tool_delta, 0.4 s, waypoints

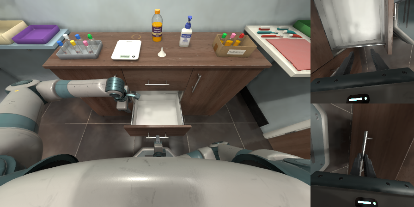R 19 783 185, 0 65 76, 0 -76 65, 12. L -169 592 344, 0 98 21, 0 21 -98, 60. Base. Head 0 58. Camera 1212, 0 85 53, 100 0 0

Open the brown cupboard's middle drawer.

R500492485505500500529 L500501499 B499500500 E501500
